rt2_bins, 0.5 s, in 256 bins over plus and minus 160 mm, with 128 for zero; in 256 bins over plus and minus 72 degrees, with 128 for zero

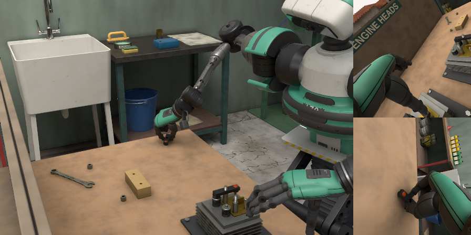R 232 -521 798, -31 -28 -91, 67 -74 0, 5, tips 15 31 125, 16 59 126, 6 44 67, -10 41 60, -21 41 54. L 503 189 965, 24 -25 -94, -57 75 -35, 96, tips 15 12 123, 21 -106 124, 4 -106 125, -13 -107 122, -28 -104 102. Base. Camera 1060 577 1441, -58 -72 -38, -78 63 -2

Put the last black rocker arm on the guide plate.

0 148 143 155 128 129 135 254 129 130 127 128 127 128 128 128 127 127 129 127 128 129 127 128 128 128 128 128 128 0 128 128 128 128 128 128 128 128 128 128 128 128 128 128 128 128 128 128
